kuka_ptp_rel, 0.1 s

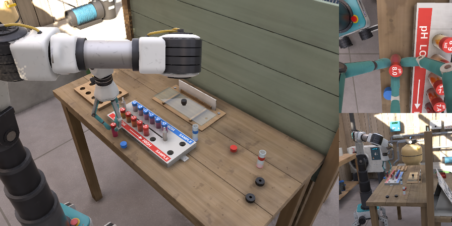R joints 88 66 -115 132 -110 71 -61, 289 -223 48, 0 0 -100, 64 -77 0, 19, tips 0 -16 199, 14 8 200, -14 8 200. Torso joints 449. Base. Camera -363 -825 814, 68 37 -64, 45 -89 -4

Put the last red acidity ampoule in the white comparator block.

GRIP(1.7)
SET_thumb({thumb_x 0.0, thumb_y 4.9, thumb_z -1.2})
SET_index({index_x -5.4, index_y -3.4, index_z -2.2})
SET_middle({middle_x 6.0, middle_y -3.5, middle_z -2.2})
